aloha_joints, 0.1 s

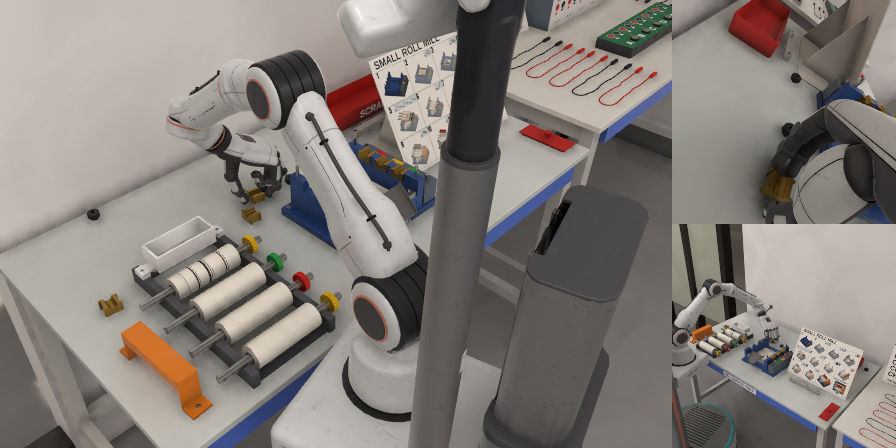R joints 21 44 82 -65 77 96, 604 -365 822, -1 -3 -100, -44 -90 3, 38, tips 20 37 176, 34 96 178, 9 96 178, -14 57 94, -30 55 84. Torso joints 470. Base. Camera -212 651 1762, 39 -67 -63, -86 -50 0
[0.372, 0.765, 1.432, -1.136, 1.344, 1.670, 0.28, 0.020, 0.037, 0.176, 0.034, 0.096, 0.178, 0.009, 0.096, 0.178, -0.014, 0.057, 0.094, -0.030, 0.055, 0.084, 0.470, 0.000, 0.000, 0.000]

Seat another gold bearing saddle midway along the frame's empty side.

[0.370, 0.772, 1.429, -1.145, 1.352, 1.673, 0.21, 0.022, 0.046, 0.175, 0.033, 0.092, 0.177, 0.009, 0.092, 0.177, -0.014, 0.057, 0.091, -0.030, 0.056, 0.081, 0.470, 0.000, 0.000, 0.000]
